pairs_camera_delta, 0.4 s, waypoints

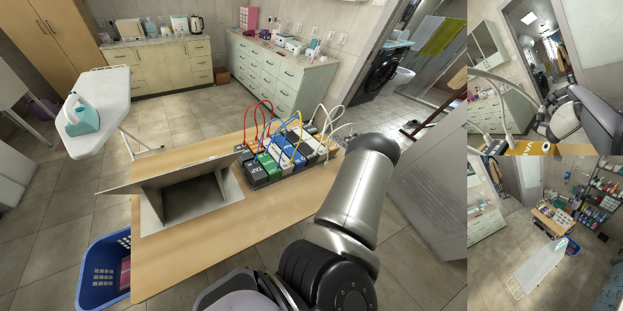R 529 -91 712, -24 -52 82, 95 -31 8, 2, tips 16 28 90, 16 48 92, 6 37 53, -8 37 46. Base. Head -28 48. Camera 1385, 0 -67 -74

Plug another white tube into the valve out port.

position x=-11 y=+2 z=+46 rotation rx=-2.3 ry=-4.3 rz=+7.1 grip=-2 thumb thumb_x=+3 thumb_y=+17 thumb_z=-9 index index_x=+2 index_y=-15 index_z=-10 middle middle_x=+0 middle_y=+0 middle_z=+0 ring ring_x=+0 ring_y=+0 ring_z=+0 | base forward=+0 left=+0 turn_left=+0.0 | head pan=+0.1 tilt=+0.0
